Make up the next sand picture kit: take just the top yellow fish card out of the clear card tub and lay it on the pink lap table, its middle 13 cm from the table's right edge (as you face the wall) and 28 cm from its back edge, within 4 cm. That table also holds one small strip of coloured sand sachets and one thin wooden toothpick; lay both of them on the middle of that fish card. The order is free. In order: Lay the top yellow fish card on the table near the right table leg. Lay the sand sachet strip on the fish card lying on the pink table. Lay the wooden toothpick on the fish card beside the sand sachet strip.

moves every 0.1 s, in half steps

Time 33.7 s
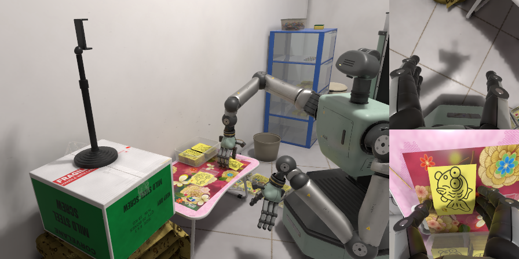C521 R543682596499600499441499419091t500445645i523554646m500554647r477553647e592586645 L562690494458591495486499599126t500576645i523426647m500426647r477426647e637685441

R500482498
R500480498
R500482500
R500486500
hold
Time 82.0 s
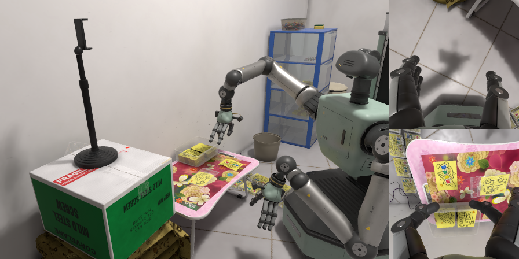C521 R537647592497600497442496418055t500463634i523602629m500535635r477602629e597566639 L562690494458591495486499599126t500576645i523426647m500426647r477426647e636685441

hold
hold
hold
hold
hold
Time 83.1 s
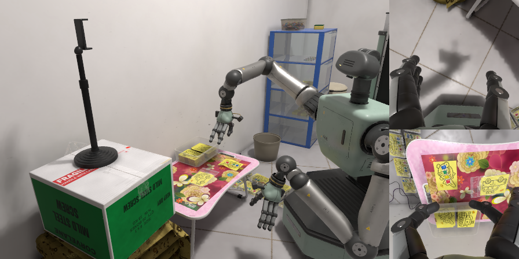C521 R537647592497600497442496418055t500463634i523602629m500535635r477602629e597566639 L562690494458591495486499599126t500576645i523426647m500426647r477426647e636685441

hold
hold
hold
hold
hold
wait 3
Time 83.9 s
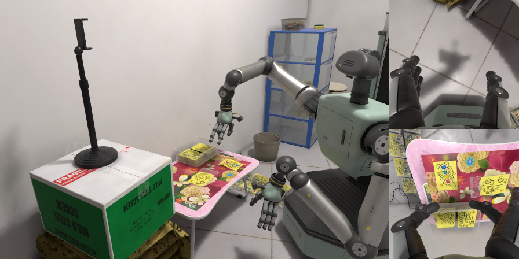C521 R537647592497600497442496418055t500463634i523602629m500535635r477602629e597566639 L562690494458591495486499599126t500576645i523426647m500426647r477426647e636685441

hold
hold
hold
hold
hold
hold
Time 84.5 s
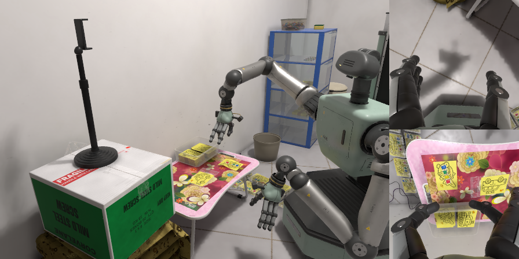C521 R537647592497600497442496418055t500463634i523602629m500535635r477602629e597566639 L562690494458591495486499599126t500576645i523426647m500426647r477426647e636685441

hold
hold
hold
hold
hold
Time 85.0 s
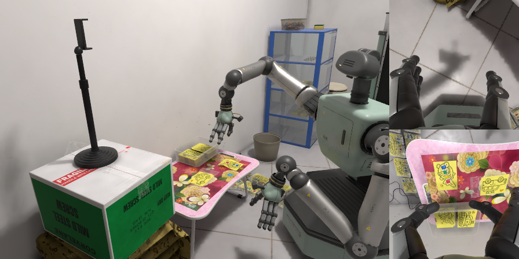C521 R537647592497600497442496418055t500463634i523602629m500535635r477602629e597566639 L562690494458591495486499599126t500576645i523426647m500426647r477426647e636685441

hold
hold
hold
hold
hold
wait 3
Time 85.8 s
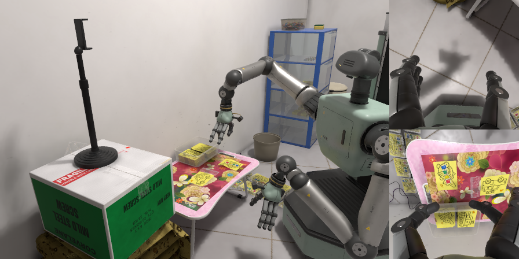C521 R537647592497600497442496418055t500463634i523602629m500535635r477602629e597566639 L562690494458591495486499599126t500576645i523426647m500426647r477426647e636685441

hold
hold
hold
hold
hold
hold
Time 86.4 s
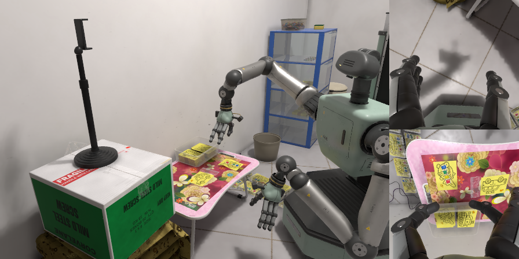C521 R537647592497600497442496418055t500463634i523602629m500535635r477602629e597566639 L562690494458591495486499599126t500576645i523426647m500426647r477426647e636685441

hold
hold
hold
hold
hold
hold
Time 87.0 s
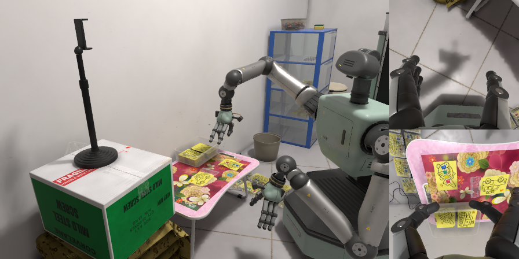C521 R537647592497600497442496418055t500463634i523602629m500535635r477602629e597566639 L562690494458591495486499599126t500576645i523426647m500426647r477426647e636685441

hold
hold
hold
hold
hold
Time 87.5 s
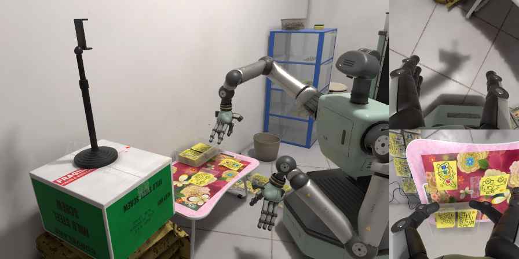C521 R537647592497600497442496418055t500463634i523602629m500535635r477602629e597566639 L562690494458591495486499599126t500576645i523426647m500426647r477426647e636685441

hold
hold
hold
hold
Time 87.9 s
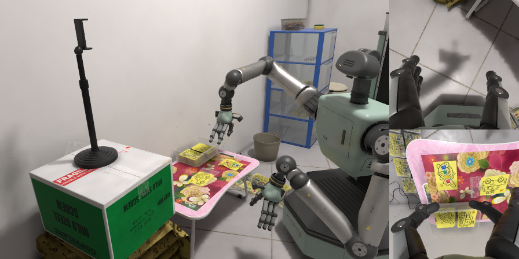C521 R537647592497600497442496418055t500463634i523602629m500535635r477602629e597566639 L562690494458591495486499599126t500576645i523426647m500426647r477426647e636685441

hold
hold
hold
hold
hold
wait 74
done
